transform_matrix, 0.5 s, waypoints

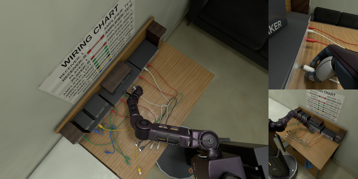R 365 -565 16, 23 -44 -87, -88 -48 1, 10, tips 13 23 105, 13 55 106, 5 37 63, -8 34 56, -17 33 50. Base. Camera 410 -252 1240, -3 -24 -97, -99 14 0
matrix: 0.418 -0.878 0.234 0.365 -0.760 -0.479 -0.440 -0.565 0.499 0.006 -0.867 0.016; gripper: 0.010; thumb: 0.013 0.023 0.105; index: 0.013 0.055 0.106; middle: 0.005 0.037 0.063; ring: -0.008 0.034 0.056; little: -0.017 0.033 0.050
base: 0.000 0.000 0.000

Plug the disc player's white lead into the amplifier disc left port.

matrix: 0.418 -0.877 0.237 0.365 -0.759 -0.480 -0.440 -0.564 0.500 0.003 -0.866 0.011; gripper: 0.001; thumb: 0.013 0.029 0.105; index: 0.013 0.049 0.106; middle: 0.005 0.036 0.063; ring: -0.008 0.034 0.055; little: -0.017 0.033 0.049
